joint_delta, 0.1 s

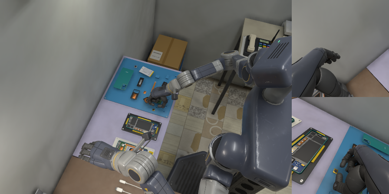R joints 54 50 -101 109 30 -58 55, 447 -54 854, -6 27 -96, 98 21 0, 6, tips 17 32 106, 18 62 107, 6 43 74, -10 40 66, -21 39 59. L joints 92 85 -57 110 82 -73 17, 452 390 1158, 26 0 -97, -97 0 -26, 96, tips 15 12 123, 21 -106 124, 4 -106 125, -12 -107 122, -28 -104 102. Torso joints 584. Base. Camera 195 613 2029, 23 -50 -84, -88 -48 4

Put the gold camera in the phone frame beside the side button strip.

R496496500491497505499501t500500500i500500500m499500500r500500500l501500500 B500500500
